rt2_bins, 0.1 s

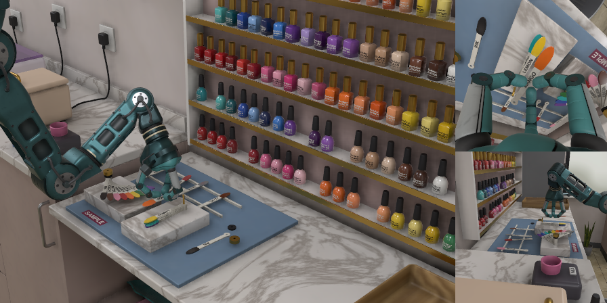R 410 -157 898, 0 0 -100, 18 98 0, 11, tips 0 -17 137, 10 6 136, -12 7 136. Base. Camera -672 -1148 1709, 73 53 -43, 59 -81 -1

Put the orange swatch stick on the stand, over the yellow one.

0 127 127 127 128 128 128 239 128 128 128 128 128 128 128 128 128 128 128 128
